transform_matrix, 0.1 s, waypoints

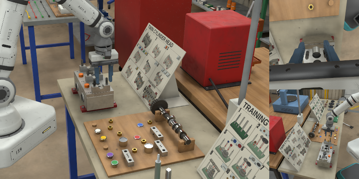R 277 369 162, 0 1 -100, -68 -73 0, 44. Base. Camera 1043 -884 871, -40 80 -46, 89 46 2
matrix: 0.732 -0.681 -0.004 0.277 -0.681 -0.732 0.009 0.369 -0.009 -0.004 -1.000 0.162; gripper: 0.044
base: 0.000 0.000 0.000

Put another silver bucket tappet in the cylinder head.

matrix: 0.731 -0.682 -0.002 0.304 -0.682 -0.731 -0.001 0.352 0.000 0.002 -1.000 0.147
